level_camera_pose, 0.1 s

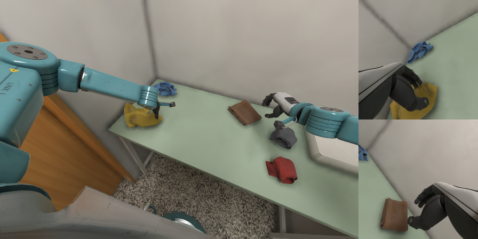R 376 394 388, 2 91 42, 5 -42 91, 36, tips 15 21 124, 21 72 125, 4 72 125. L -118 490 455, 0 100 0, 23 0 -97, 37, tips 14 -20 124, 21 -72 126, 4 -73 126. Base. Head 18 50. Camera 1361, 0 77 64, 100 0 0
R594599347502591542505458591036t500500500i500500500m500500500 L470623364500600500523500403037t500500500i500500500m500500500 B500500500 E500500

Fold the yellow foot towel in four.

L469628365500600500515500401037
